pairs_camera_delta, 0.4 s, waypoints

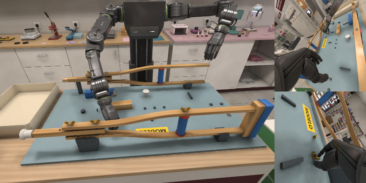R -114 170 690, -13 93 34, 68 33 -66, 7, tips 13 25 104, 13 53 105, 5 36 63, -8 33 55, -18 33 50. L 371 -184 788, 0 83 56, 65 -42 63, 40, tips 13 -13 104, 17 -66 106, 3 -66 106, -11 -67 102, -23 -68 92. Base. Camera 551, -1 -83 -55

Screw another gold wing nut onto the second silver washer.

R: position x=+0 y=+1 z=+0 grip=-7 thumb thumb_x=+0 thumb_y=+5 thumb_z=+0 index index_x=+0 index_y=-4 index_z=+0 middle middle_x=+0 middle_y=+0 middle_z=+0 ring ring_x=+0 ring_y=+0 ring_z=+0 little little_x=+0 little_y=+0 little_z=+0 | L: position x=+0 y=+0 z=+0 grip=+1 thumb thumb_x=+0 thumb_y=+0 thumb_z=+0 index index_x=+0 index_y=+0 index_z=+0 middle middle_x=+0 middle_y=+0 middle_z=+0 ring ring_x=+0 ring_y=+0 ring_z=-1 little little_x=+0 little_y=+0 little_z=+0 | base forward=+0 left=+0 turn_left=+0.0
